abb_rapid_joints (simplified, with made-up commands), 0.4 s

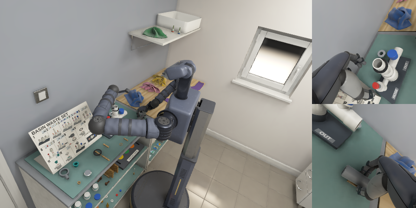R joints 52 69 -98 130 8 -65 95, 390 -266 33, 0 0 -100, 99 -14 0, 28, tips 15 24 124, 24 67 126, 6 67 126, -10 40 62, -21 39 56. L joints 90 32 -86 107 71 -63 37, 525 6 273, -1 0 -100, -73 68 1, 71, tips 15 -4 124, 24 -90 126, 7 -90 125, -10 -41 64, -21 -39 58. Torso joints 724. Base. Camera -96 983 1131, 23 -79 -57, -92 -37 14
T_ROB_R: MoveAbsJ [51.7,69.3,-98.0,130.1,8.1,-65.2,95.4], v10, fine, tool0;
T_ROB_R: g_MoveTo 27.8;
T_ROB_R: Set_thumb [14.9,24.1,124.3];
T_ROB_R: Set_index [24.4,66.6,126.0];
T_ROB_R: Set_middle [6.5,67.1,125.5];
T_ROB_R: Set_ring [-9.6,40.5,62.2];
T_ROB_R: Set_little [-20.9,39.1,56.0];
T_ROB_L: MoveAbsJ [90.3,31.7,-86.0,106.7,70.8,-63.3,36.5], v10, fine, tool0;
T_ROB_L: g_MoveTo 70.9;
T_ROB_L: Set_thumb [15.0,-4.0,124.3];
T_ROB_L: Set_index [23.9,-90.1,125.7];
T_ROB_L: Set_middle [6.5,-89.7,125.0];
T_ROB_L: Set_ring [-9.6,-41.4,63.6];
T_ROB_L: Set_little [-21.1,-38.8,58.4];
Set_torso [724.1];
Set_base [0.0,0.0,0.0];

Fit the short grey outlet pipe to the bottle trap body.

T_ROB_R: MoveAbsJ [51.7,69.3,-98.0,130.3,8.3,-65.3,95.3], v10, fine, tool0;
T_ROB_R: g_MoveTo 13.1;
T_ROB_R: Set_thumb [15.7,31.0,122.7];
T_ROB_R: Set_index [23.9,62.2,125.3];
T_ROB_R: Set_middle [6.4,64.0,124.7];
T_ROB_R: Set_ring [-9.6,41.5,58.7];
T_ROB_R: Set_little [-20.9,40.0,54.8];
T_ROB_L: MoveAbsJ [89.1,46.4,-87.9,114.4,63.0,-66.8,50.6], v300, fine, tool0;
T_ROB_L: Set_thumb [15.1,-4.1,124.2];
T_ROB_L: Set_index [23.8,-89.9,124.9];
T_ROB_L: Set_middle [6.6,-89.7,125.0];
T_ROB_L: Set_ring [-9.6,-40.4,65.4];
T_ROB_L: Set_little [-21.2,-39.1,59.7];
Set_torso [723.1];
